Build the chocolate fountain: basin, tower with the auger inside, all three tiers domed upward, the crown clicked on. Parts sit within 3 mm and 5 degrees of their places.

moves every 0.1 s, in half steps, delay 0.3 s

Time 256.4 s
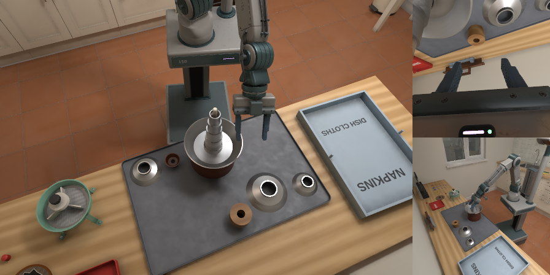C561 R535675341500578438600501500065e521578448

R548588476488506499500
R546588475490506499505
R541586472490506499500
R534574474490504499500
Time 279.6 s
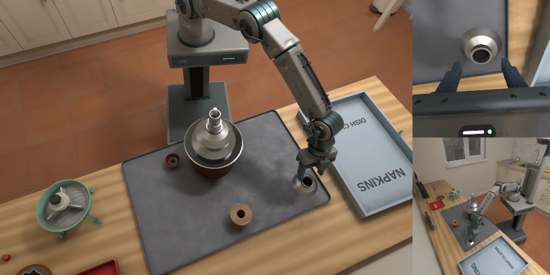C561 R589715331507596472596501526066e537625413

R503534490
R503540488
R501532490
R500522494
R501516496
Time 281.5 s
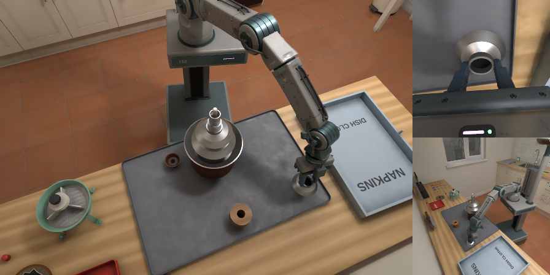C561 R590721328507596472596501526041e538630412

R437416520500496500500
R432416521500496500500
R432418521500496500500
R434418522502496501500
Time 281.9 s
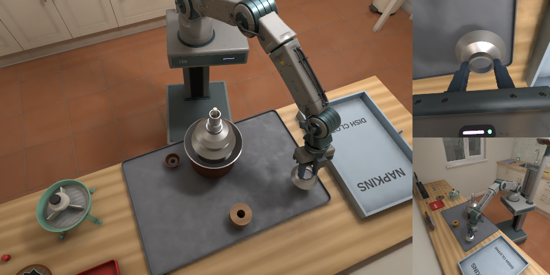C561 R581705331507595471596501528041e530612416

R432416521502496501500
R432416521500496500500
R432418521500496500500
R432418521502496501500
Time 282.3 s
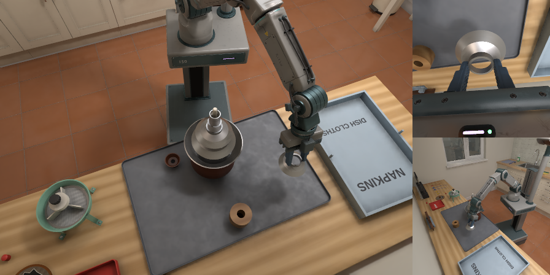C561 R566687335509596472595501531041e518595423

R433418519502496501500
R432418521500494500500
R430420521500494500500
R428422522502496501500
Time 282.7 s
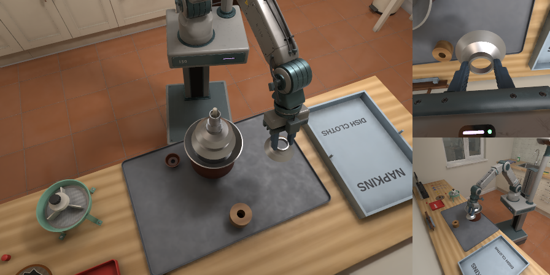C561 R551669340510596472594500534041e507583432

R426426522502496501500
R421430524500496500500
R417438525500496500500
R414456527
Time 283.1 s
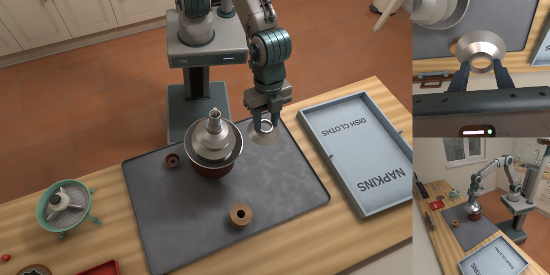C561 R538653344511596473593500537041e500577440

R415478525500498500500
R422510523
R435534520500498500500
R460550512
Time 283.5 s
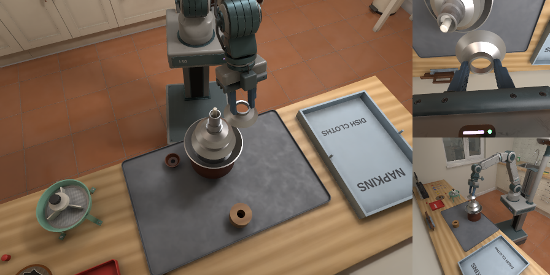C561 R520640350512596473592500540041e492571450

R481552507501500502500
R495542503
R500528500
R500514500
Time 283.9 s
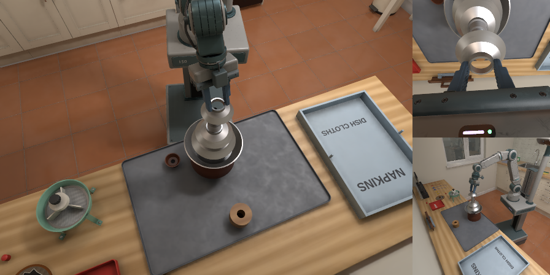C561 R506647354513596473591500541041e488569454

hold
hold
hold
hold
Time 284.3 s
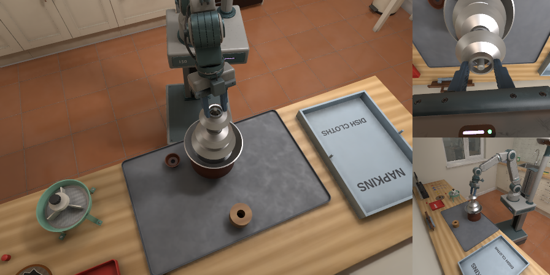C561 R506653354512596474591500541041e488570453

R498500501
R498502501
R500504500
R500506500
R500510500
R500510500
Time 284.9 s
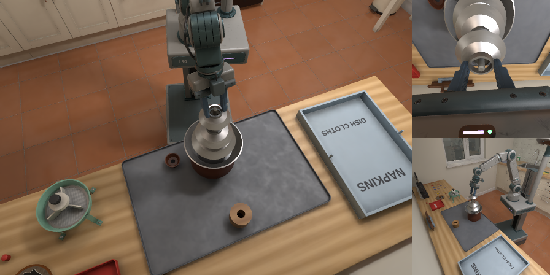C561 R506653354512596474591500541041e488570453

R500510500
R499512502
R499512502
R500510500
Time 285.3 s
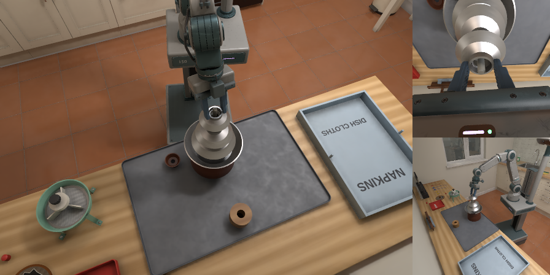C561 R506655354512596474591500541041e488570452

R500510500
R500510500
R500510500
R500510500
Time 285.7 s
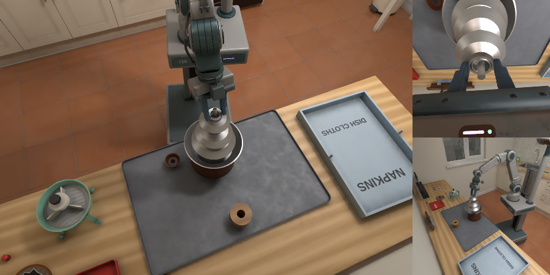C561 R506658354512596474591500541041e488570452

R500510500
R500510500
R500510500
R500510500
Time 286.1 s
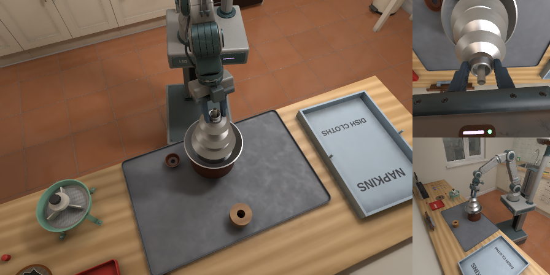C561 R506660354512596474591500541041e488571451

R500510500
R500510500
R500508500
R499506502
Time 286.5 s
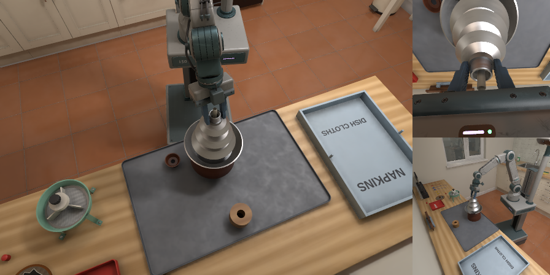C561 R506662354512596474591500541041e488571450

R499502502
hold
hold
R500500500500500500524
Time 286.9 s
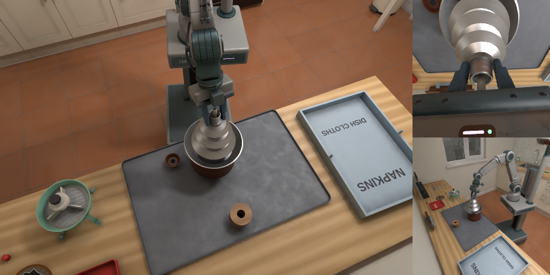C561 R506664354512596474591500541041e488571449

hold
hold
hold
R495494509
R488484524
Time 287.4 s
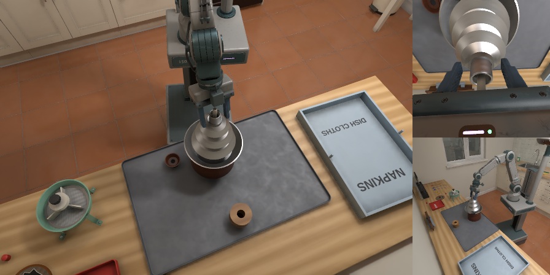C561 R506664354512596474591500541065e488571449

R481474539500498500500
R479470548500496500500
R474482545500492500503
R468504535500488500500
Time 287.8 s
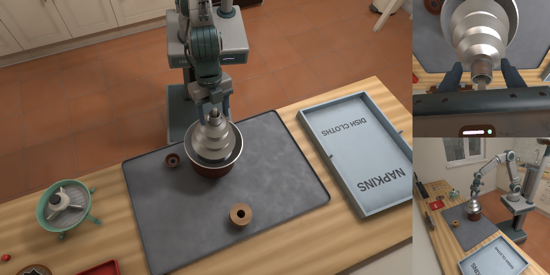C561 R505663357512596474591500541065e488570452

R458530526500486500500
R447552519500482500500
R440568517502478501504
R436576514502476501500
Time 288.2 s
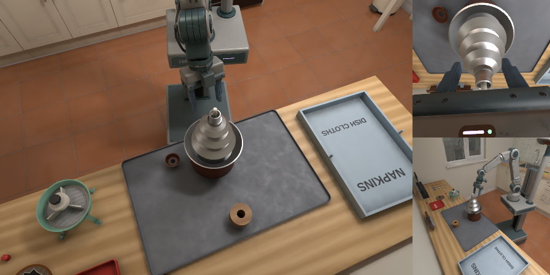C561 R499659366513596474589500546068e486567461

R436580506500474500503
R441580497500472500500
R445582481500472500500
R451582468500472500500
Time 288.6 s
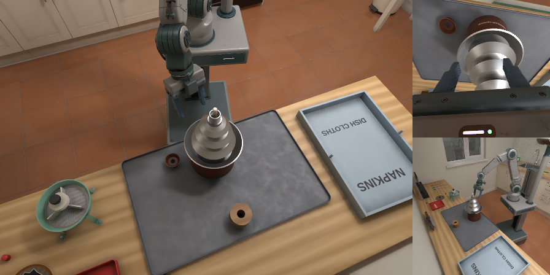C561 R487673370517596477580500560072e481569457

R457580458500474500505
R464578449500476500500
R469576446500478500500
R474576450498480501500
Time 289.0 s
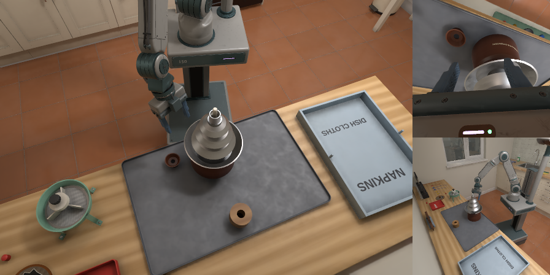C561 R474693365523596482564499577080e466580439

R482568460498486501500
R493556473
R498542483500500500503
R502530492500500500500
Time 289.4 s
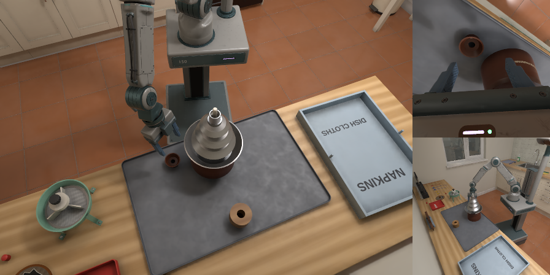C561 R467710354525596486551499586080e458594425

R501516496
R502506501
hold
hold
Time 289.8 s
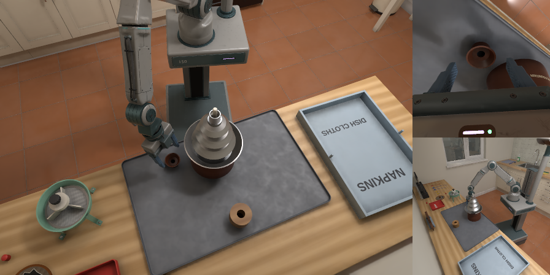C561 R467718351526596487549499587083e457599421

hold
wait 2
R503514497
R507526496
R510532494
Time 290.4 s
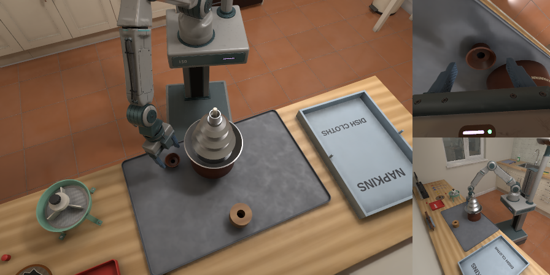C561 R467719351526596486549499587083e457599420

R507530496
R505526495
R505520497
R505514497
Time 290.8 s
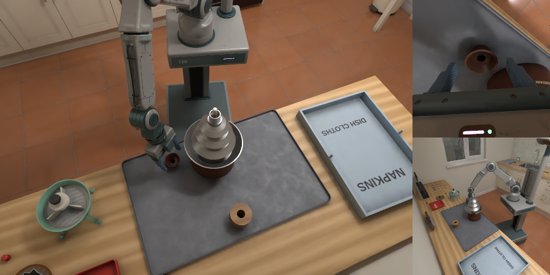C561 R468724350526596487549499587083e456604417

R504510499
R502508499
hold
R500500500
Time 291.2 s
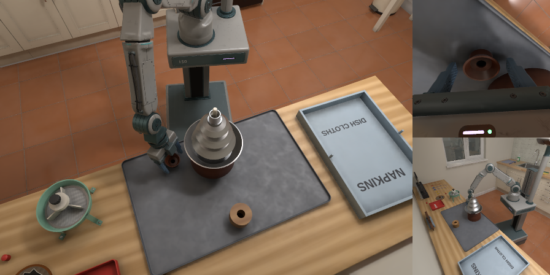C561 R469728349526596486549499587083e456606415

R500498500500500500462
hold
R500500500
hold
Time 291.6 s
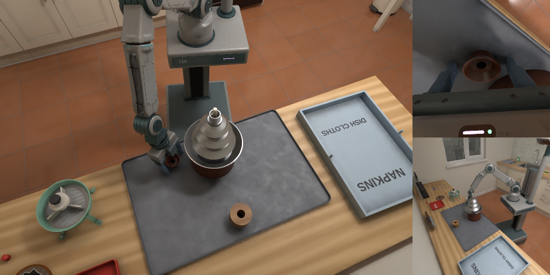C561 R470729349526596486549499587083e456606415

hold
hold
R500478500
R500454500
R504428501500502500500
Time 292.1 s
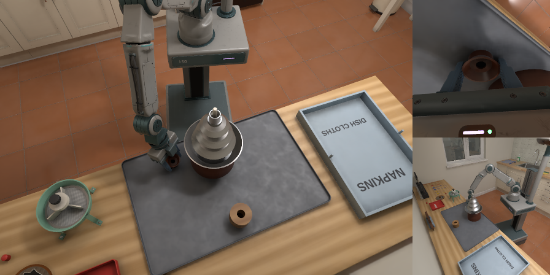C561 R470729349526596486549499587056e456606415

R508412500
R512402501500502500500
R514400502500504500500
R516400502
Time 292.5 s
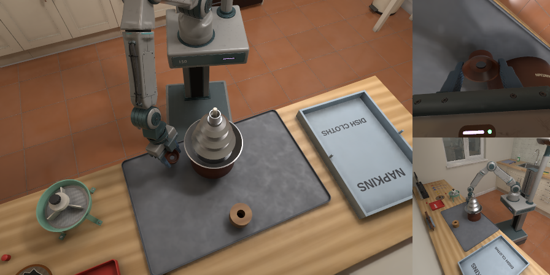C561 R470715349525596486550500586056e459597421

R516400502501502498500
R514400502501504498500
R512400501500504500500
R514400502500504500500
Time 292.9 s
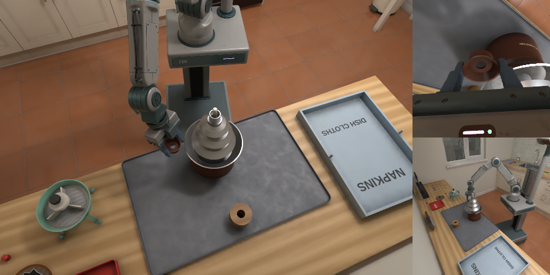C561 R473695349525596485552500585056e464589428

R516398502500504500500
R518400503500504500500
R520400501500504500500
R531404502500504500500
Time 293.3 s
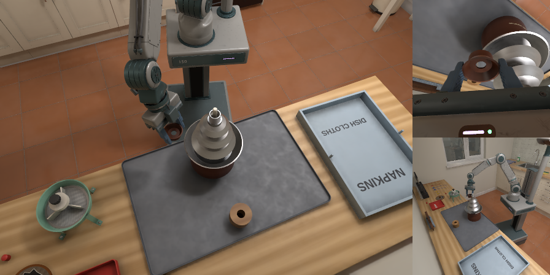C561 R477671350524596484555500583056e470578440

R544412506502504499500
R561434510502504499500
R574456509500504500500
R584478512
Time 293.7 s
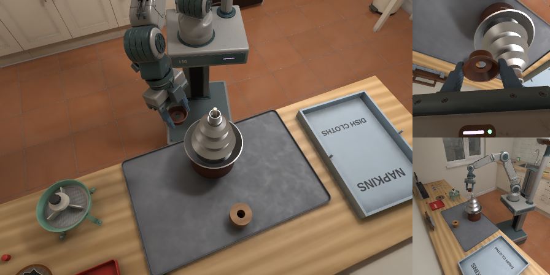C561 R482652351524596483557500582056e474575445

R586496513
R566512509
R542522507501502498500
R520526503
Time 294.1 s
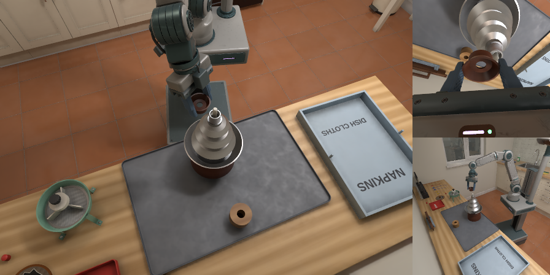C561 R501644354523596483559500580056e482571450

R508522502
R502512501
R500504500
hold
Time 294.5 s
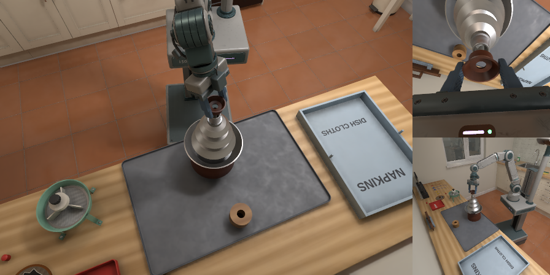C561 R507648354524596483560499580056e483571450

hold
R498502499499500502500
R498506501
R499508502
R500510500
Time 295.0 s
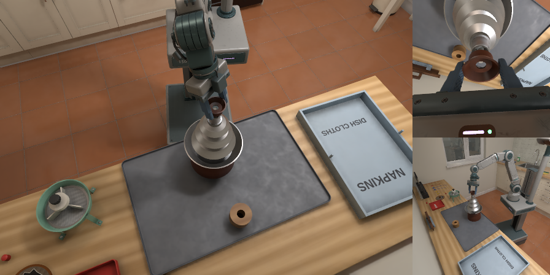C561 R507649354523596483560499580056e483571449

R500510500
R500510500
R500510500
R500510500
